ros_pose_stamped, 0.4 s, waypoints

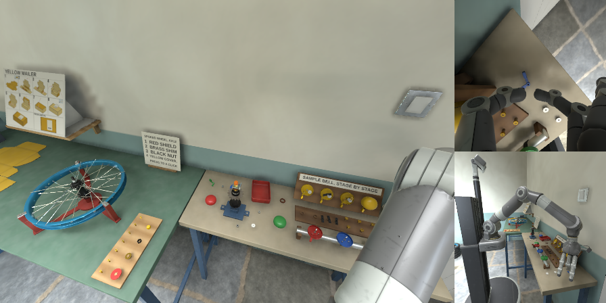R 555 -425 44, -3 -12 -99, -77 -63 10, 13, tips 0 -20 158, 30 123 158, 0 17 160, -30 124 157. Base. Camera 25 176 734, 76 17 -62, 22 -98 0
pose: {position: {x: 0.5549, y: -0.4250, z: 0.0441}, orientation: {x: 0.902, y: -0.428, z: 0.011, w: 0.059}}
gripper: {position: 0.0131}
thumb: {thumb_x: 0.0000, thumb_y: -0.0195, thumb_z: 0.1579}
index: {index_x: 0.0303, index_y: 0.1232, index_z: 0.1581}
middle: {middle_x: 0.0000, middle_y: 0.0168, middle_z: 0.1604}
ring: {ring_x: -0.0303, ring_y: 0.1238, ring_z: 0.1575}
base: {forward: 0.0000, left: 0.0000, turn_left: 0.000}

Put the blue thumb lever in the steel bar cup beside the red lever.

pose: {position: {x: 0.5539, y: -0.4251, z: 0.0398}, orientation: {x: 0.818, y: -0.573, z: -0.024, w: 0.036}}
gripper: {position: 0.0130}
thumb: {thumb_x: 0.0000, thumb_y: -0.0191, thumb_z: 0.1579}
index: {index_x: 0.0303, index_y: 0.1246, index_z: 0.1567}
middle: {middle_x: 0.0000, middle_y: 0.0169, middle_z: 0.1603}
ring: {ring_x: -0.0303, ring_y: 0.1246, ring_z: 0.1566}
